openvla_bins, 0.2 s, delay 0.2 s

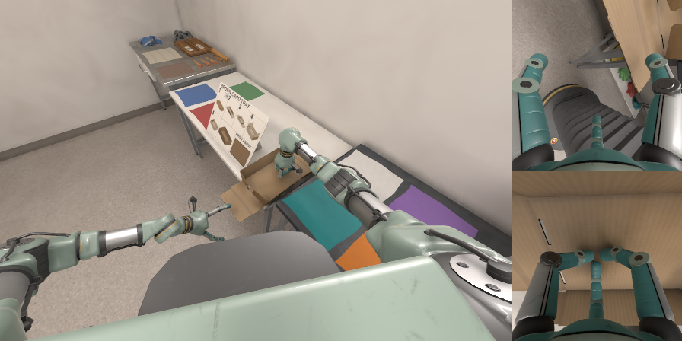R 133 15 862, -1 61 80, -99 9 -7, 11, tips 0 -13 141, 12 6 142, -12 6 142. L -163 213 738, 52 14 84, 59 -77 -24, 142, tips 0 82 147, 71 -41 146, -71 -41 147. Base. Head -10 52. Camera 1501, 0 -62 -79

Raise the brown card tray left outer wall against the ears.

128 128 128 128 128 128 49 128 128 128 128 128 128 128 128 128 125 136 136 129 131 126 255 128 128 128 128 128 128 128 128 128 128 128 128 128 128
